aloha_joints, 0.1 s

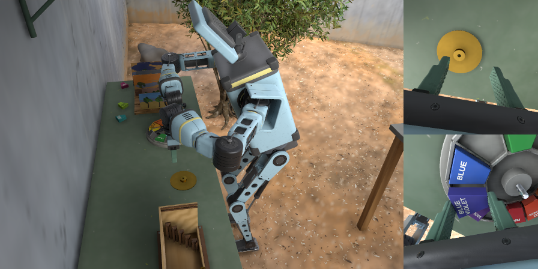R joints 108 10 -96 105 92 -96 33, 362 -14 61, -11 -20 -97, 88 -47 0, 49. L joints 119 64 -92 124 -86 91 -119, 405 289 142, 1 0 -100, 3 -100 0, 62. Torso joints 444. Base. Camera 400 1376 1071, -8 -79 -61, -99 11 -1
[2.073, 1.120, -1.607, 2.162, -1.500, 1.595, -2.069, 0.56, 1.886, 0.169, -1.670, 1.827, 1.601, -1.677, 0.583, 0.44, 0.444, 0.000, 0.000, 0.000]

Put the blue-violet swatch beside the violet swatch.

[2.073, 1.119, -1.607, 2.162, -1.500, 1.595, -2.069, 0.56, 1.877, 0.168, -1.676, 1.827, 1.592, -1.672, 0.584, 0.34, 0.444, 0.000, 0.000, 0.000]
